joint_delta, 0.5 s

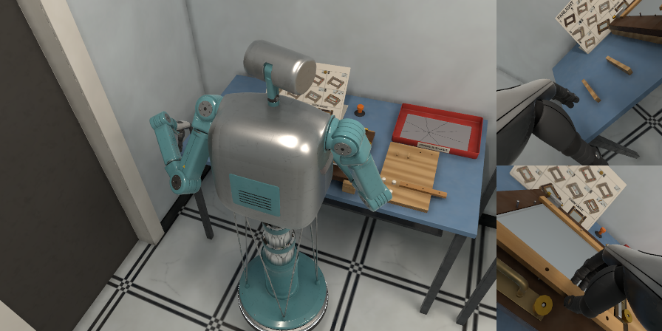R joints 7 26 -49 125 -8 -83 56, 342 -101 111, 1 6 -100, 100 0 1, 19, tips 15 28 124, 22 61 125, 4 62 125. L joints -33 9 71 130 66 -89 -38, 151 490 195, 0 0 -100, -100 0 0, 96, tips 15 12 123, 21 -106 124, 4 -106 125. Torso joints 426. Base. Camera -910 -423 1401, 60 35 -72, 41 -91 -9

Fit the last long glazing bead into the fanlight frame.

R501496496484491506499485t502520494i499487495m500494498 B500500500
